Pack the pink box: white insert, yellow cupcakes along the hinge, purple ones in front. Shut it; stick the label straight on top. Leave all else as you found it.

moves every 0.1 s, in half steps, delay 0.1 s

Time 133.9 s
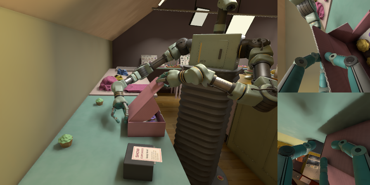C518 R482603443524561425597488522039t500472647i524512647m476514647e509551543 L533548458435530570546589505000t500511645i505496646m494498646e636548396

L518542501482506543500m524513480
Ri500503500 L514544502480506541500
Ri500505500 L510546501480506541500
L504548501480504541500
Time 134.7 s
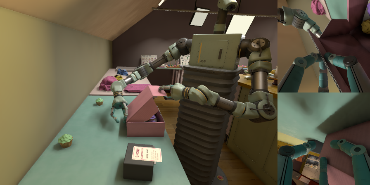C518 R482603443525561425597489523039t500472647i525511647m476513646e509550542 L536562458429511570496598481000t500510646i505495646m495496645e647569413

Ri499509500 L490542501480500541500
L486538502480500541500t500481488
Ri499508500m500501500 L484534502479500539500i476516480
R508498499500502498500m500500499 L488522500486500526500
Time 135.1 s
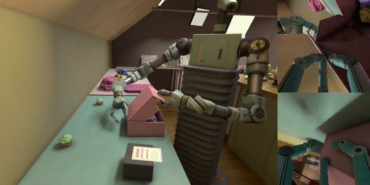C518 R482603443525561425597489523040t500472647i524514647m476515647e509550542 L534568459428500569471591470001t500511646i505495646m495494645e646577424

Rm500499500
Ri500507500m500499500 L498504498
hold
hold
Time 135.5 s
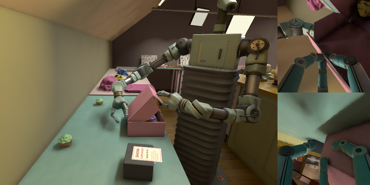C518 R482603443525561425597489523040t500472647i524515646m476514647e509551542 L534569459428497570465588468001t500511646i505495646m495494645e645578427

hold
L518480499490498487500t500483490i479514484m520514484
L538458500482496476500t500492496i491506494m509506494
L555440502477494467500t500501500i501500500m500499500e538448399
Ri500504501 L561438503476494463500t500502500i502499500m499498500e525434397
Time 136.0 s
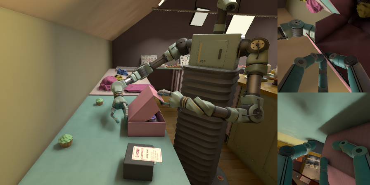C518 R482603443525561425597488523041t500472647i524517646m476514647e509551542 L537566459428507569473588462002t500512646i504494646m494495646e650573417

L555436506476496463500t500503500i504499500m499497499
Ri500496500 L546434507476496463500t500504499i504499500m499497499
Ri500494500 L524436509478496463500t500510499i512495500m491494500
L505440507478496463500t500519499i522491501m483491501
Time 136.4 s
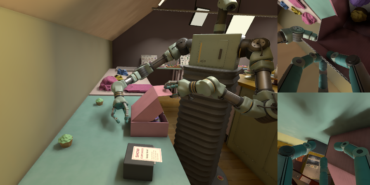C518 R482603443525561425597488522041t500472647i524518647m476514647e509551542 L546556459430533564494586449011t500518647i507492645m491492645e648559401

L487446508478496463500t500525498i527487500m477489501
L475448510478496463500t500521500i522489501m478490501
L469450511476496463500t500511500
L467454511476496463500t500503501
